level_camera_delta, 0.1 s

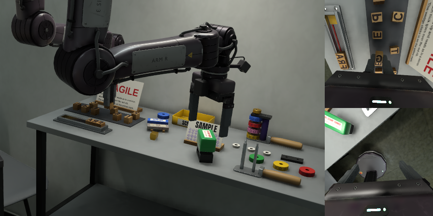R 143 357 1034, 0 100 0, 55 0 -84, 110. L -147 467 1502, 1 100 1, 54 -1 84, 19. Base. Camera 1329, 3 30 95, 100 -9 0

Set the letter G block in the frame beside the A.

R500500500500500500500 L480496479500538501481 B500500500
